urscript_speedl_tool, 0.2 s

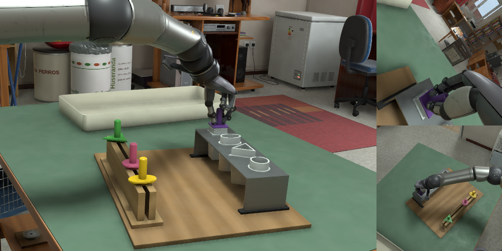R 88 319 1092, 2 100 -2, 83 -1 56, 7, tips 13 30 104, 20 48 105, 5 51 105, -8 35 49. Base. Camera 432, 2 30 95, 100 -6 0

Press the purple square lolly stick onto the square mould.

speedl(in_tool([-0.002, 0.001, -0.038, 0.00, 0.00, 0.00]), a=5)
rq_move(255)
set_thumb([0.000, 0.000, 0.000])
set_index([0.003, 0.007, 0.004])
set_middle([0.001, -0.007, -0.005])
set_ring([0.000, 0.000, 0.000])
set_base([0.000, 0.000, 0.00])
